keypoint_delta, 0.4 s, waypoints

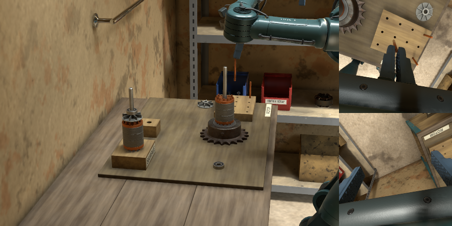R 472 385 1991, 0 100 0, -45 0 -89, 110. L 213 530 1817, -23 97 1, 3 -1 100, 5. Base. Camera 1579, -1 38 93, 100 2 0

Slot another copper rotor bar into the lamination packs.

R500500500 L464492343501500496501500505
